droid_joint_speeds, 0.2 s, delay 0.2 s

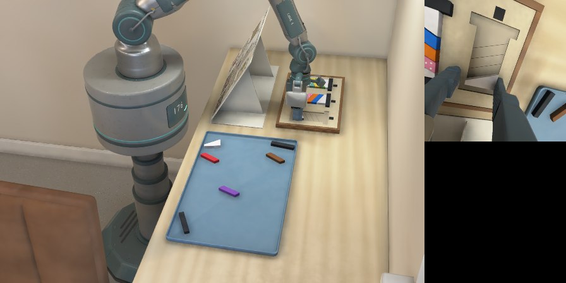R joints -23 55 102 -15 25 -154, 533 180 813, 2 -11 -99, 18 -98 11, 64. Torso joints 263. Base. Camera 959 -1368 1992, -35 70 -63, 91 41 -5

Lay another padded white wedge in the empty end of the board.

[0.01, -0.09, 0.04, 0.02, 0.04, -0.04, 0.23, 0.000, 0.000, 0.000, 0.00]
